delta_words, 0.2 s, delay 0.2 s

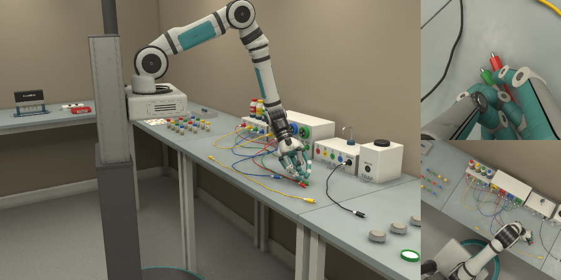R 319 548 1420, 31 78 -54, -39 62 68, 19, tips 0 29 93, 16 -5 147, -4 -8 131, 6 -12 113, -15 -5 147. Base. Camera 578, -1 27 96, 100 3 0

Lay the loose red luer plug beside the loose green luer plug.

R left 4 down 2 near 11 cw 3 open 4t500499506i500500500m496497496r503498494l500500500
